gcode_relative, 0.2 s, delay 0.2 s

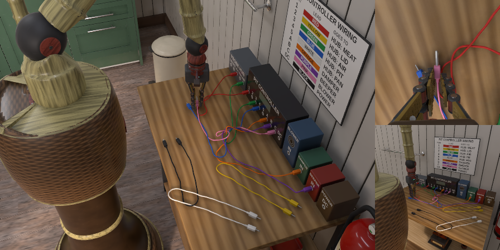R 517 169 30, 0 0 -100, 96 -27 0, 12. Base. Camera 160 -952 1088, 19 68 -71, 96 -29 -3

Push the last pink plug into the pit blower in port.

G91 G1 X-19.1 Y-20.3 Z39.4 A-0.2 B0.0 C-4.4 S0.0
